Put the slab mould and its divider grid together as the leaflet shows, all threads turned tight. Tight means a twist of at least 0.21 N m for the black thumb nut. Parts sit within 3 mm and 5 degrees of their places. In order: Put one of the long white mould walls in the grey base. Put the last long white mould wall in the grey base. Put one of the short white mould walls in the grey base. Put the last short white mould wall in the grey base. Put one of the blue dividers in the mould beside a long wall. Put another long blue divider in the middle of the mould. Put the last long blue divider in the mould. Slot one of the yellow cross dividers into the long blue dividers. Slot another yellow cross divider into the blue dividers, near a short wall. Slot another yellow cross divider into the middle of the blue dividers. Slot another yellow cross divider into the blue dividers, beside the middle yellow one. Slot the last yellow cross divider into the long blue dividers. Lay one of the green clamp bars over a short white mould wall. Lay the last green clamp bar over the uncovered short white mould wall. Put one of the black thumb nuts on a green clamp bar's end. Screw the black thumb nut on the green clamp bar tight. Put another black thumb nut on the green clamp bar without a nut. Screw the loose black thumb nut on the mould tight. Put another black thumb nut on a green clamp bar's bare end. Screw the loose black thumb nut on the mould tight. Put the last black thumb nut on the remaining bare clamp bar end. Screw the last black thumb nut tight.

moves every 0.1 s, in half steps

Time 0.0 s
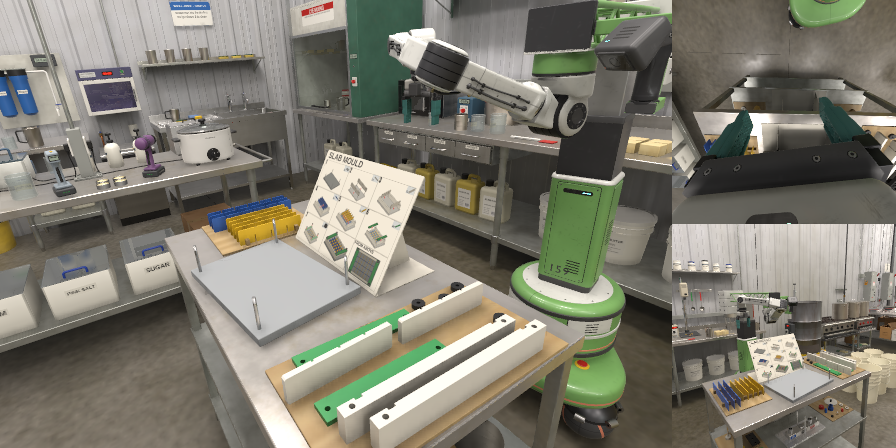C523 R563551566500600500570500429094e558507485

hold
R500496500
R500484500e500486500
R500470500e500470500
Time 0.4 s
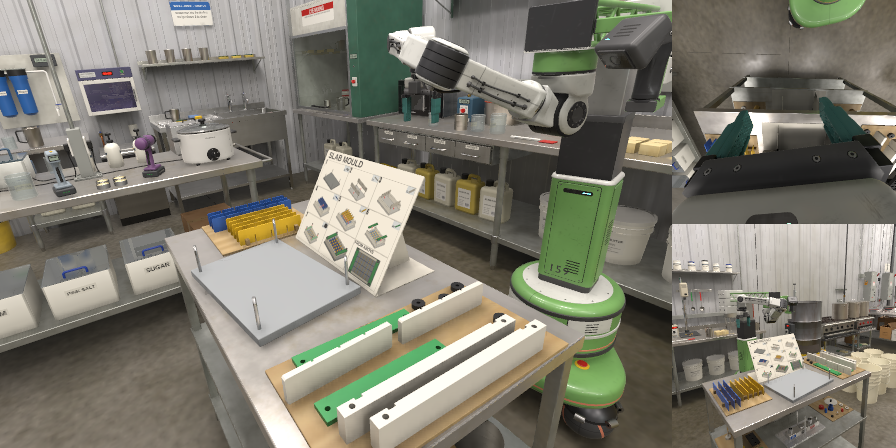C523 R563549566500600500570500429094e558506484

R500456502e500458500
R500448500e502454502
R502450500e502456500
R502458500e500460500
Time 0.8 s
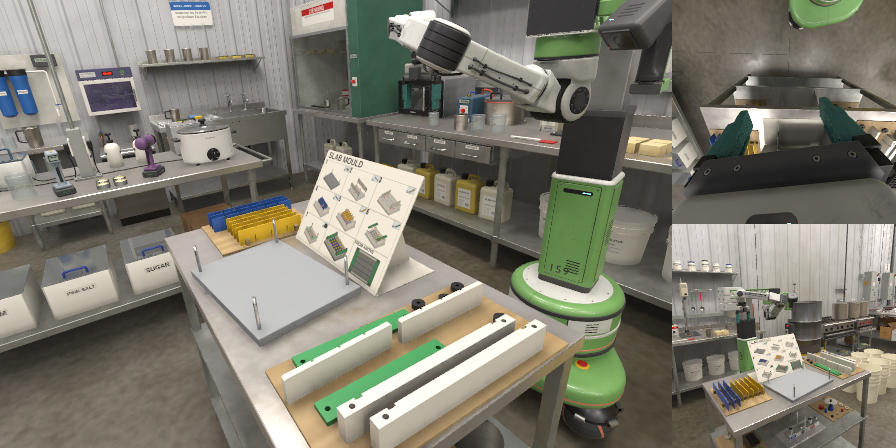C523 R563539566500600500570500429094e558496485

R500462500e500460500
R500460500e500460500
R500460500e500460500
R500462500e500460500
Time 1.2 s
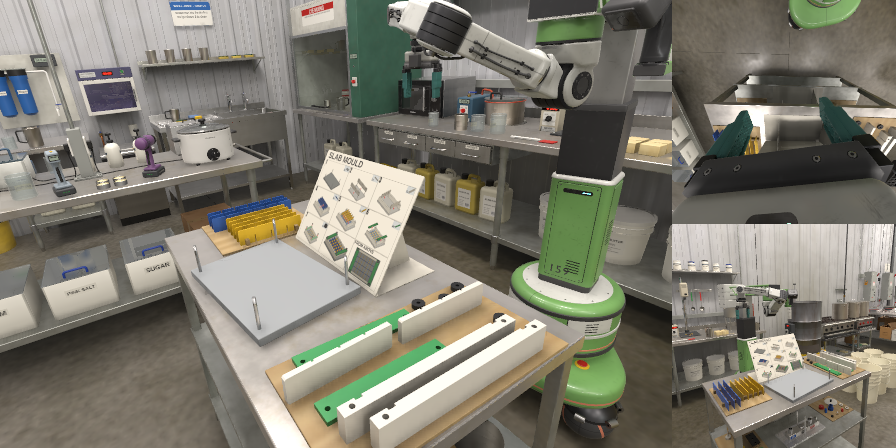C523 R563530566500600500570500429094e558488485

R500462500e500460500
R500460500e500460500
R500460500e498462500
R500466500e498462500
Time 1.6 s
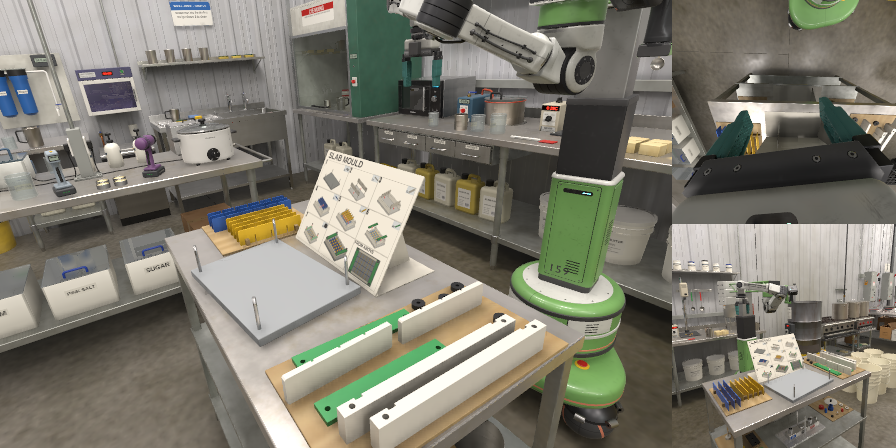C523 R562522566500600500570500429094e558479485

R502478500e498470500
R502490500
hold
hold
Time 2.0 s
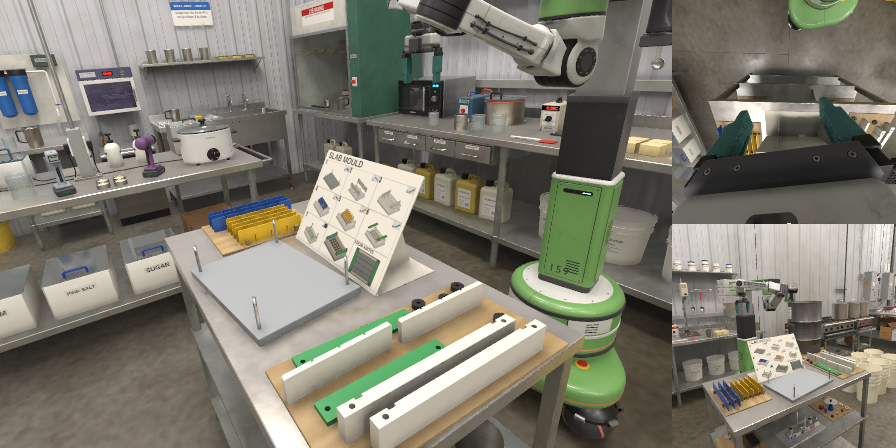C523 R563521566500600500570500429094e558476484

hold
hold
hold
B501501500
B505503499
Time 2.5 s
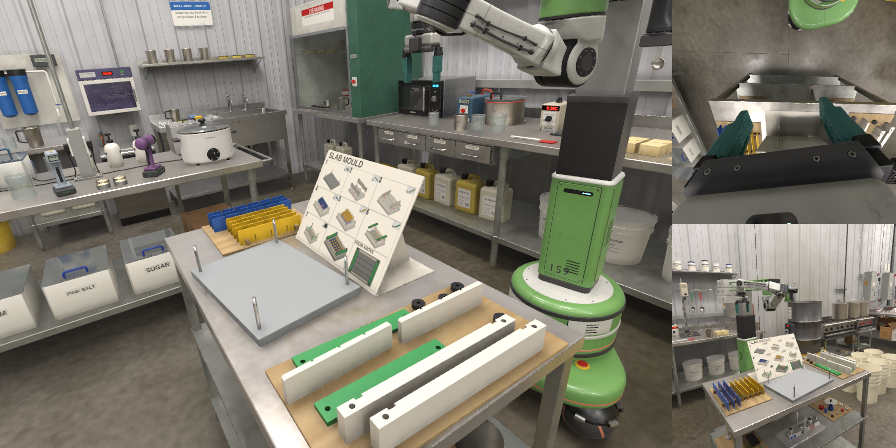C523 R563520565500600500570500429094e558476484

B509505498
B512507497
B516510496
B520512495
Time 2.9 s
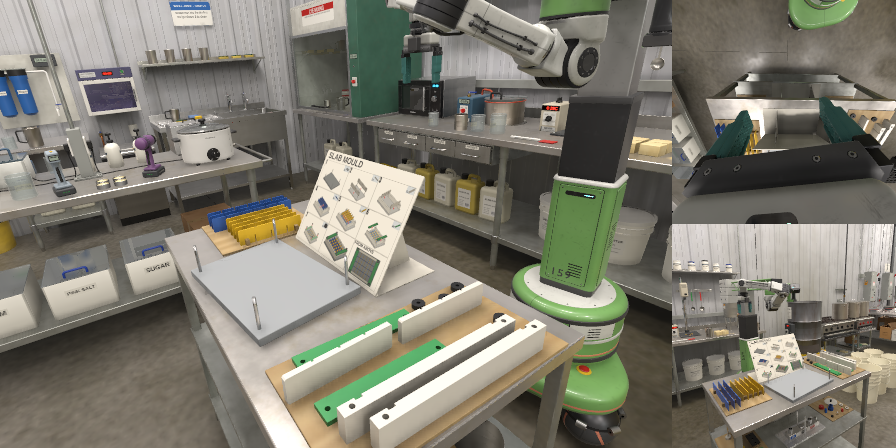C523 R561520560500600500569500428094e555476479

B524514494
B527516493
B530518492
B533519492
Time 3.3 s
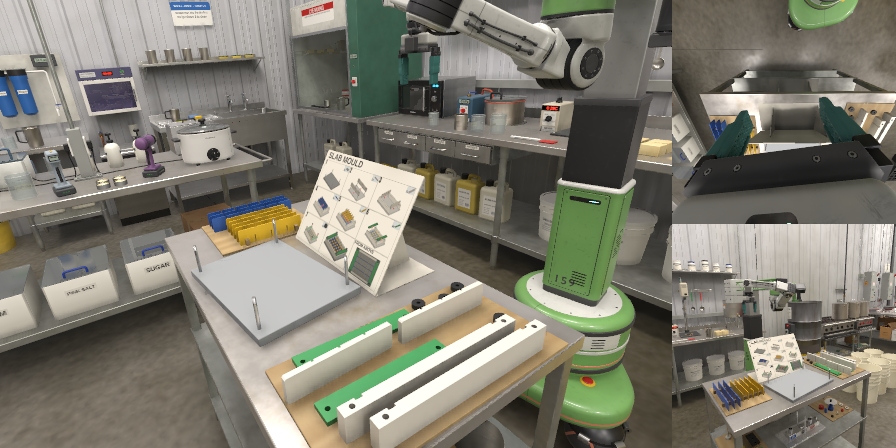C523 R557520549500600500568500426094e550476469

B535520492
B537522491
B539523490
B540523491
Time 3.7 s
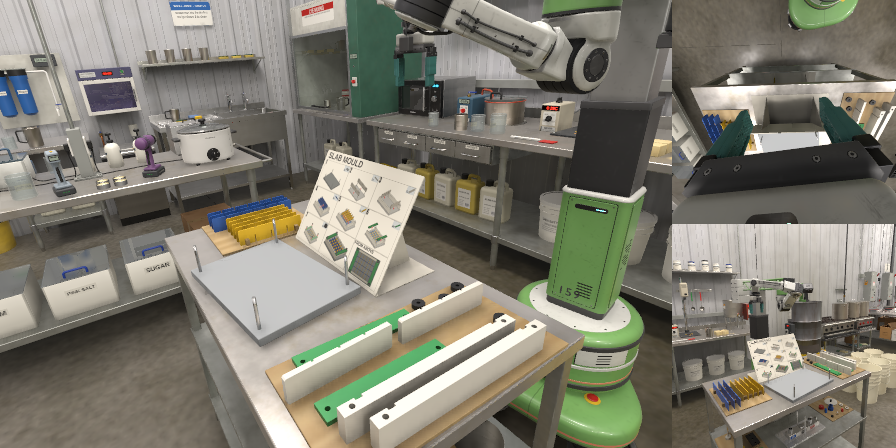C523 R551520534500600500566500424094e542476455

B540524491
B540524490
B540524490
R498500502 B540523490
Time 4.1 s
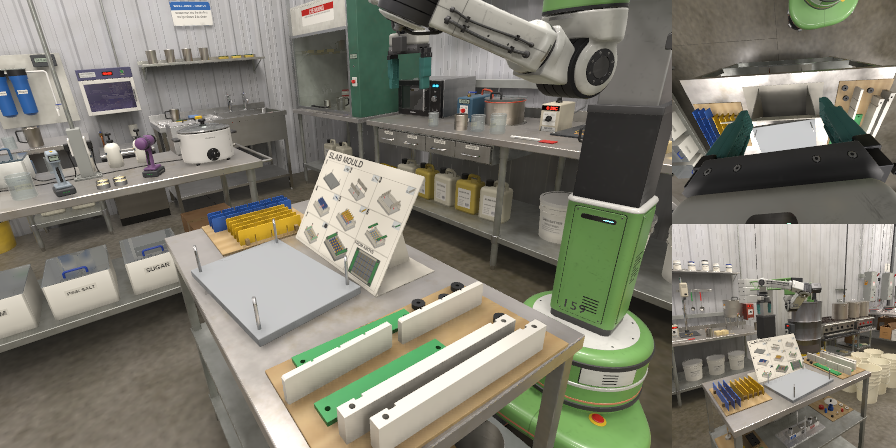C523 R544520518500600500563500423094e533476439

B539522490
B537522491
B535521492
B533520492
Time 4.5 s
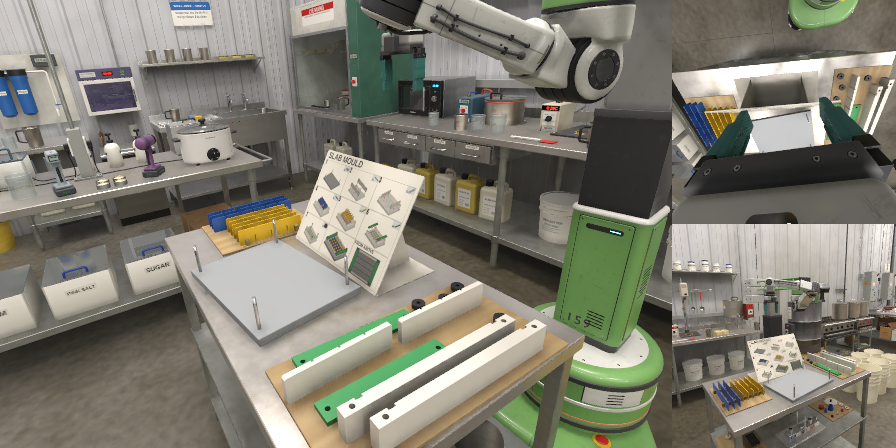C523 R538520504500600500561500421094e525476426

B530518493
B527516494
B524514494
B521512495
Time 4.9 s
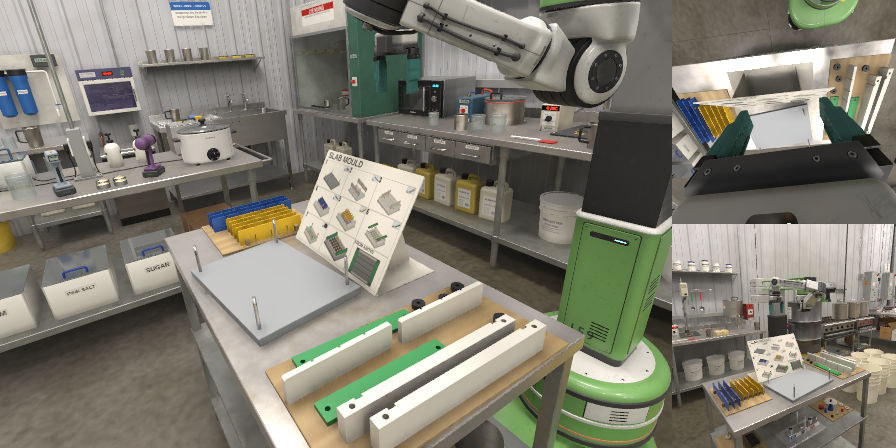C523 R533520494500600500559500420094e518476416

B517510496
B512507497
B508505498
B505503499
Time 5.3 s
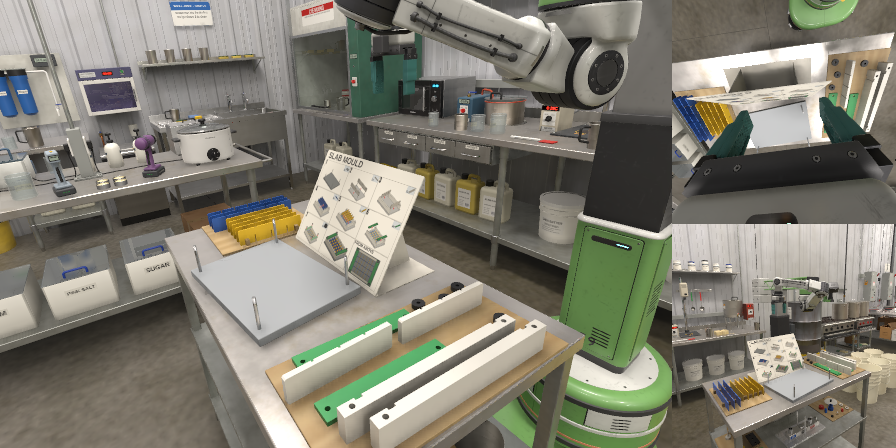C523 R531520490500600500559500419094e515476411

hold
hold
hold
hold
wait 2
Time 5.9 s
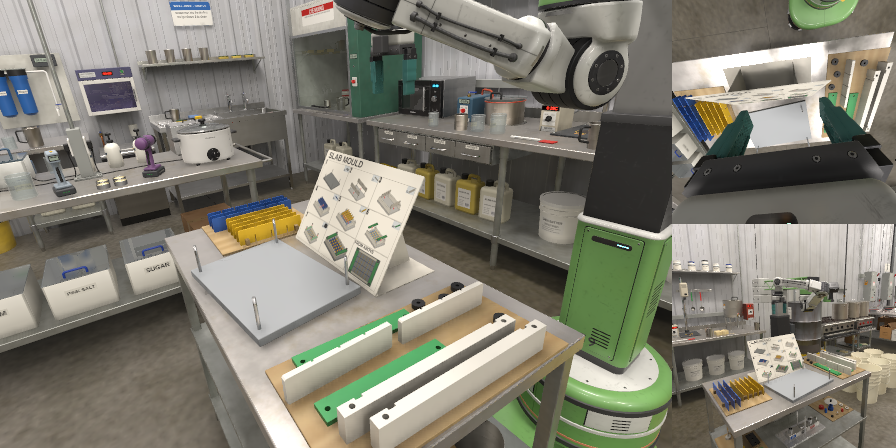C523 R531520490500600500559500419094e514476410

B500501499
B500505494
B500510488
B501515482
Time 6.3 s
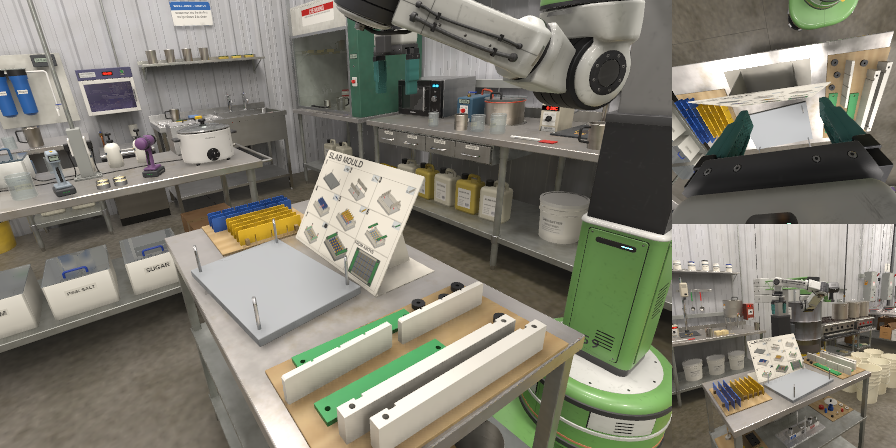C523 R533520491500600500557500418094e514476411

B501519475
B502524469
B502530463
B502534457
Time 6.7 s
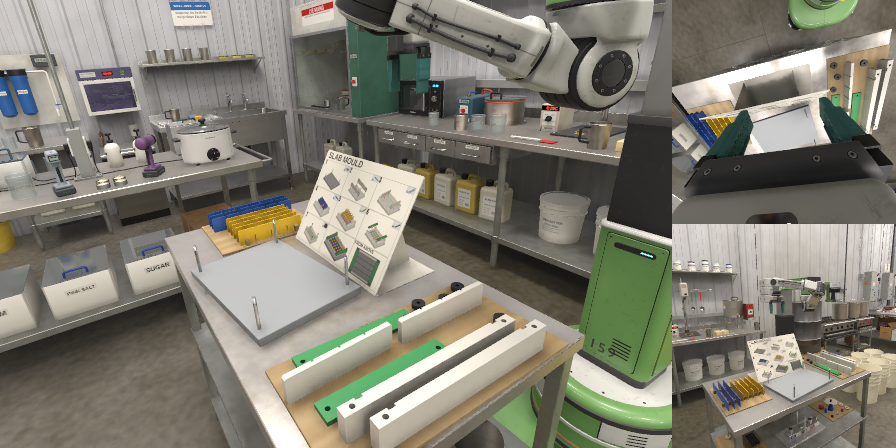C523 R542520495500600500548500412094e515476417

B503538452
B503543447
B504547442
B504550437
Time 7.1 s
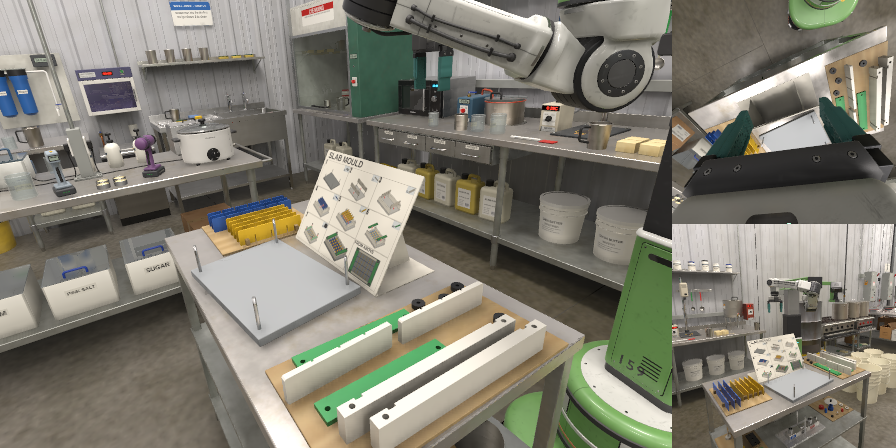C523 R557520498500600500532500405094e517476426

B505553433
B505556430
B505559426
B506561423
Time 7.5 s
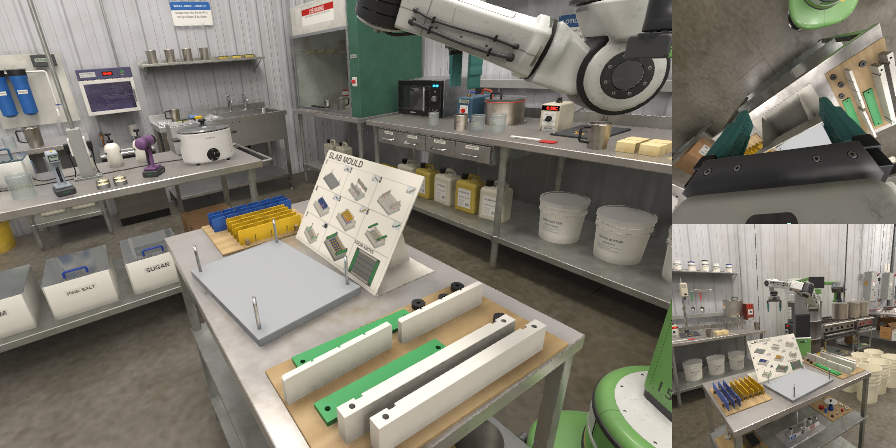C523 R575520500500600500513500401094e523476437

B507562422
B507564420
B507565418
B507565418
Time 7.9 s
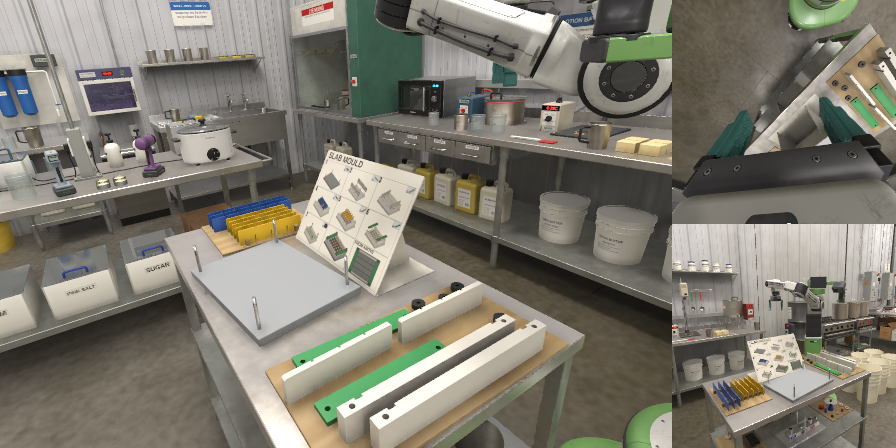C523 R598520496500600500488500401094e531476449

B507565418
B507565418
B506565418
B506564419
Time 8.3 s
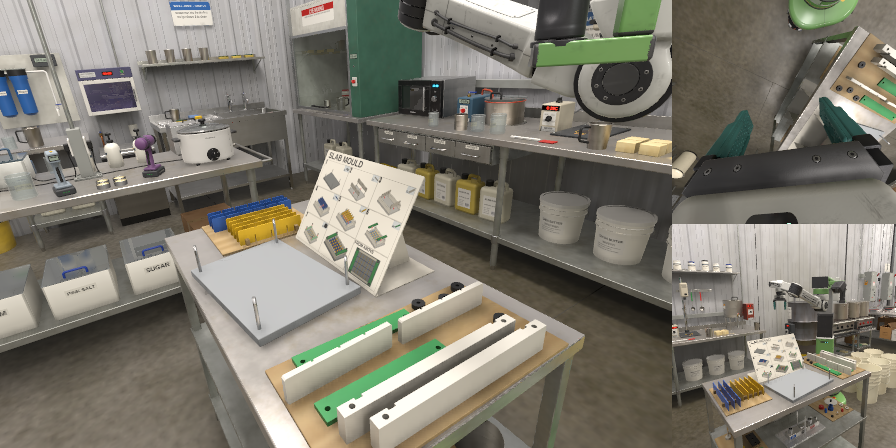C523 R622520485500600500460500408094e543476458

B506562422
B506561424
B506559427
B505556430
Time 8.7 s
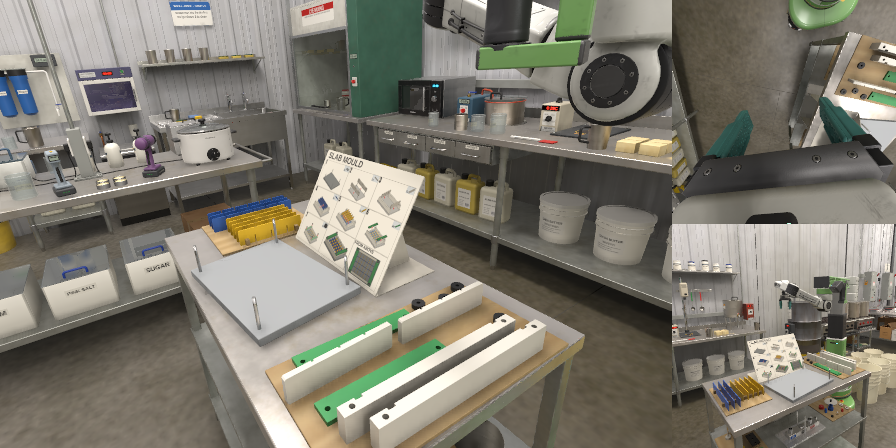C523 R638520471500600500440500420094e556476463

B505552434
B505549438
B504546442
B503542447
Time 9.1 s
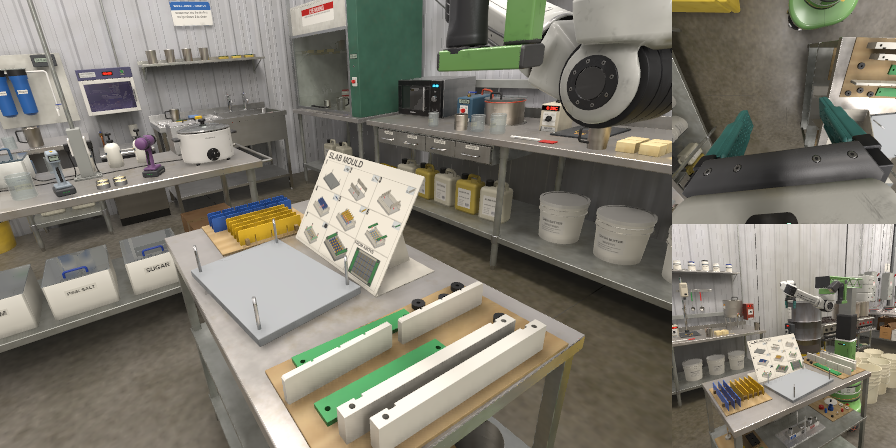C523 R649520457500600500426500433094e567476465

B503538452
B502534458
B502530464
B502525469
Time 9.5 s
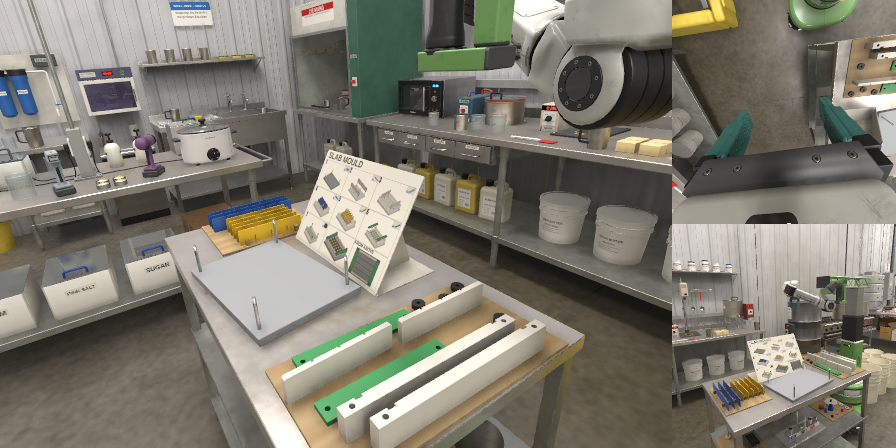C523 R654520447500600500418500442094e574476465

B501519475
B500514482
B500509489
B501504495
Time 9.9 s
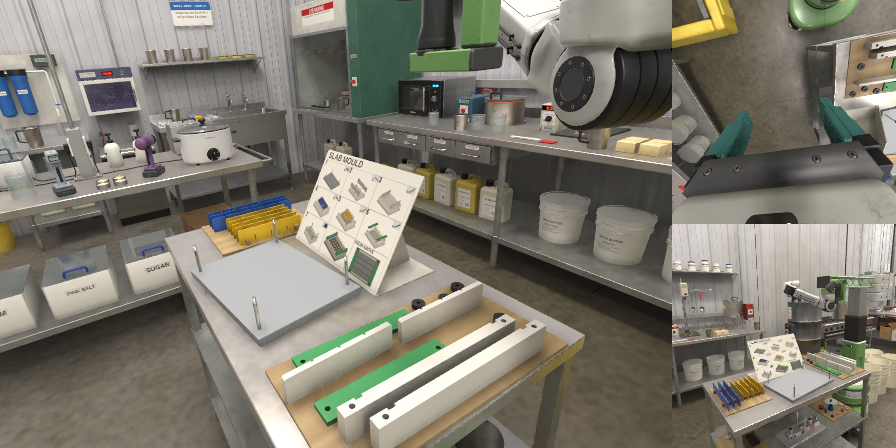C523 R656520443500600500416500446094e578476465

hold
hold
hold
B500501500
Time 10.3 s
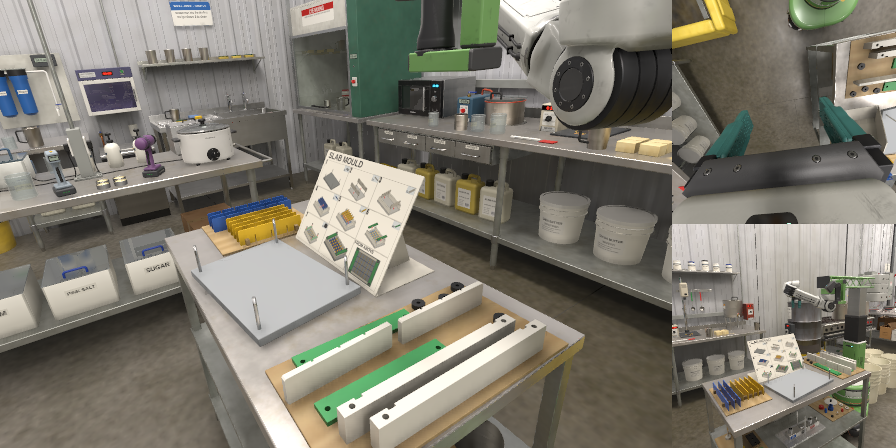C523 R656520443500600500416500447094e578476465

B499503498
B497507495
B496513492
B495517490
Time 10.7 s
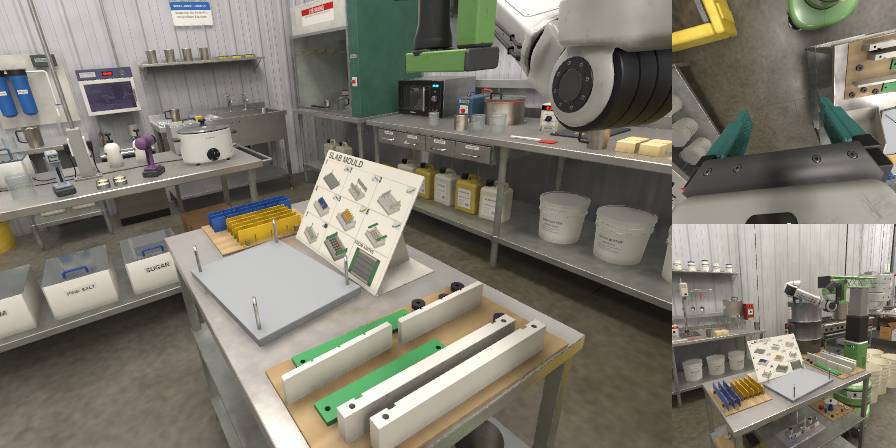C523 R656520439500600500414500448094e578476463

B493521487
B492526484
B491531481
B490535479
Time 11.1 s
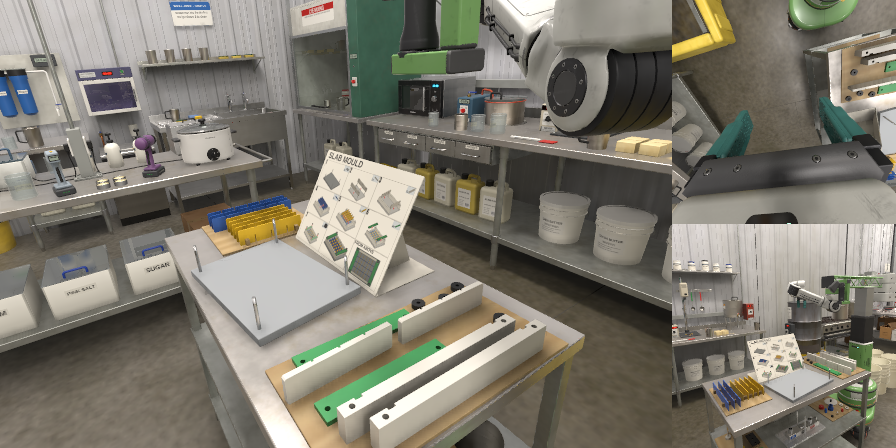C523 R654520430500600500412500452094e577476456

B489538477
B488541475
B487544473
B486547471
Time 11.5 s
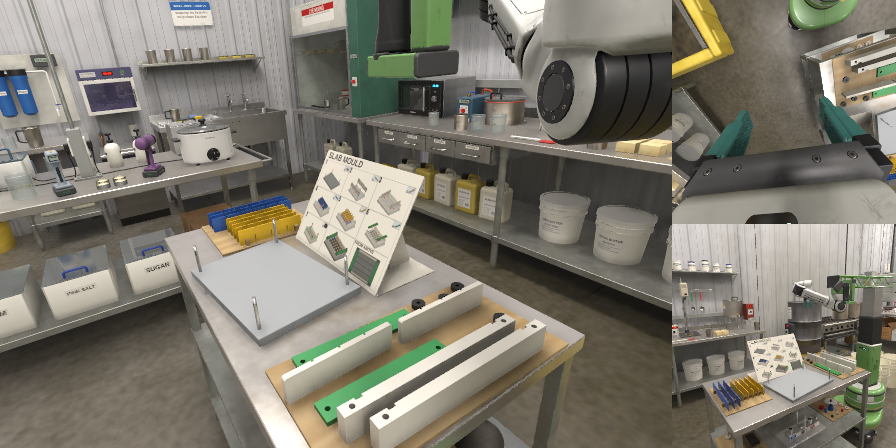C523 R651520413500600500409500459094e576476446

B485550470
B485551469
B485553467
B485554467
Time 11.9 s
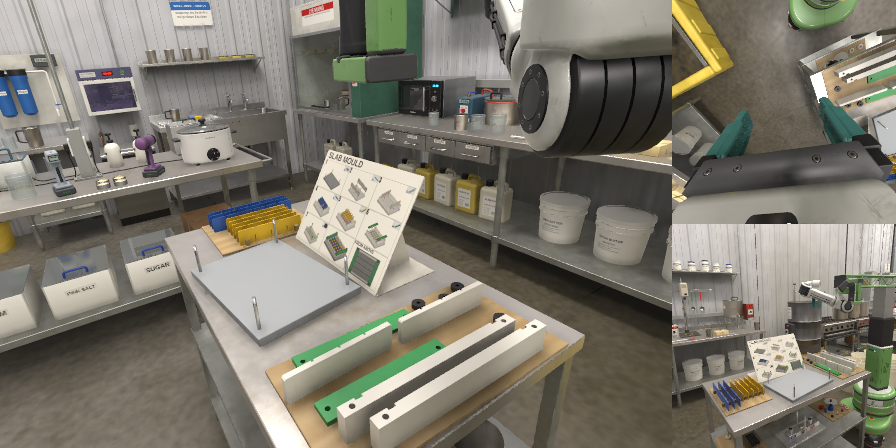C523 R645520393500600500405500468094e574476433

B484554467
B484555467
B484555467
B484554467
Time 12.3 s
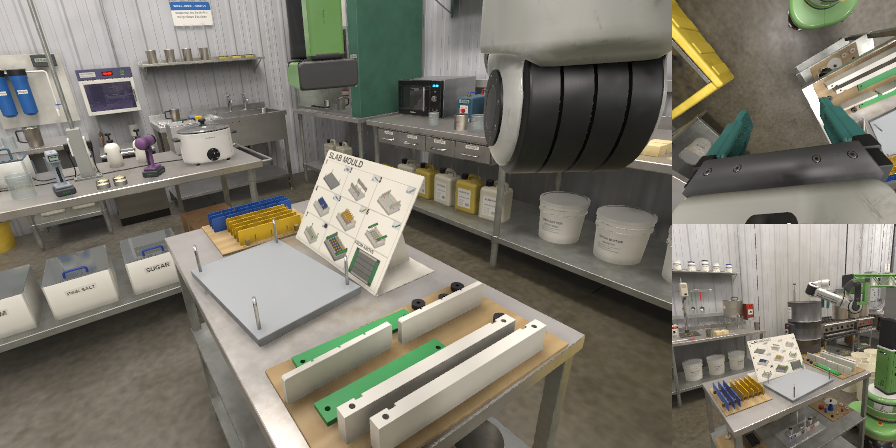C523 R635520370500600500402500479094e569476419

B485552468
B486551469
B486550470
B486547471
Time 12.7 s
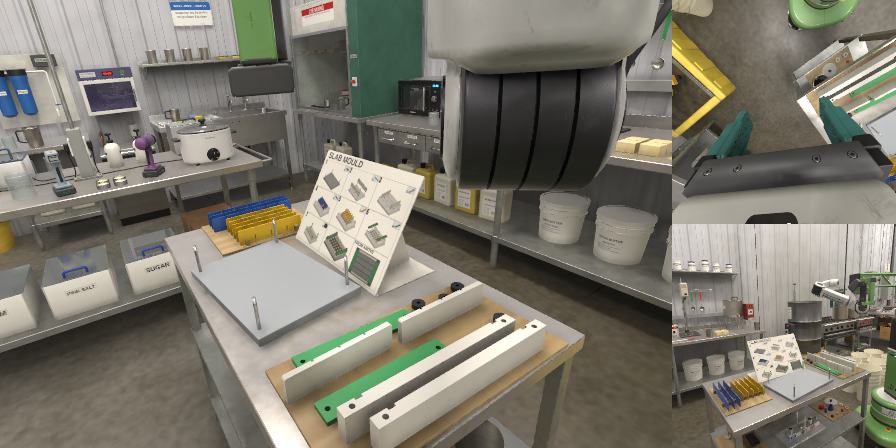C523 R624520352500600500401500489094e564476407

B487544472
B488541474
B489538477
B489535479
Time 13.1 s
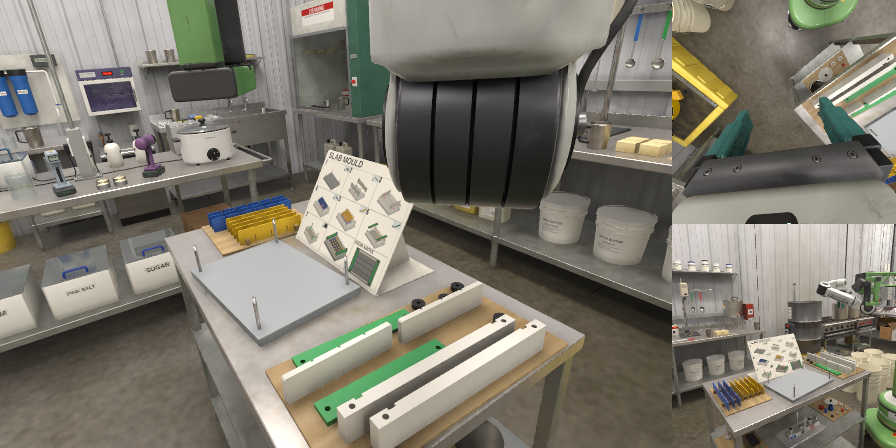C523 R617520340500600500400500496094e559476398

B490531481
B492526484
B494522487
B495518490
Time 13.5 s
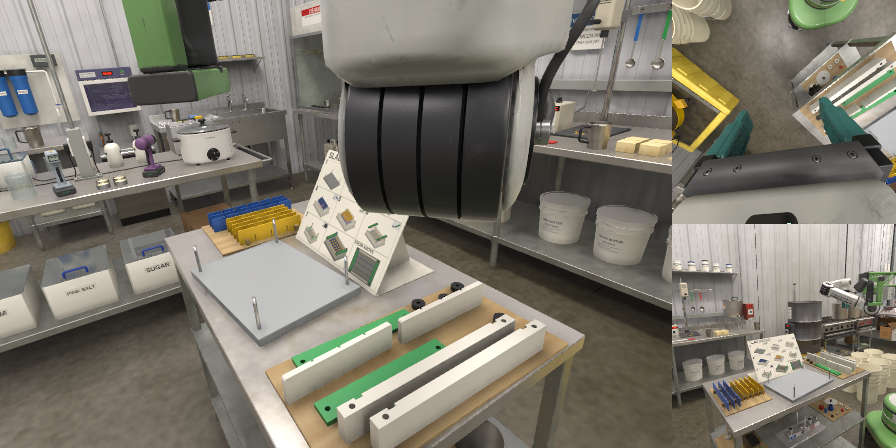C523 R609520330500600500400500501094e556476392

B496513492
B497508495
hold
hold
